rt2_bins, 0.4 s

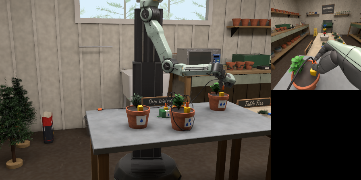R 228 529 191, -65 0 -76, -14 98 12, 3, tips 19 41 148, 21 71 150, 8 54 75, -13 51 67. Base. Camera 1984 -127 543, -98 1 -21, 1 100 0

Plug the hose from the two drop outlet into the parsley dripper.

0 123 127 125 131 128 128 255 128 128 128 128 128 128 128 128 128 128 128 128 128 128 128
